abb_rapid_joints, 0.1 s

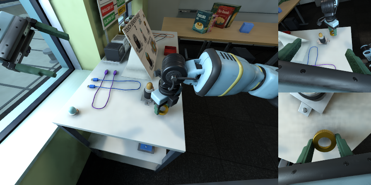R joints 117 33 -88 110 -94 91 -134, 470 -118 30, 0 0 -100, 51 -86 0, 51. L joints 89 47 -20 101 -61 87 -65, 504 207 277, 4 -91 -42, -89 16 -43, 110. Torso joints 329. Base. Camera 218 -4 427, 66 -3 -75, -5 -100 0
T_ROB_R: MoveAbsJ [117.2,33.2,-87.7,110.2,-94.4,91.1,-133.6], vmax, fine, tool0;
T_ROB_R: g_MoveTo 51.1;
T_ROB_L: MoveAbsJ [88.7,46.8,-19.7,100.8,-61.3,86.7,-64.9], vmax, fine, tool0;
T_ROB_L: g_MoveTo 110.0;
Set_torso [328.7];
Set_base [0.0,0.0,0.0];

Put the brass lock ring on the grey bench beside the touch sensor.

T_ROB_R: MoveAbsJ [115.8,33.2,-88.5,110.0,-96.1,90.0,-133.7], vmax, fine, tool0;
T_ROB_R: g_MoveTo 41.6;
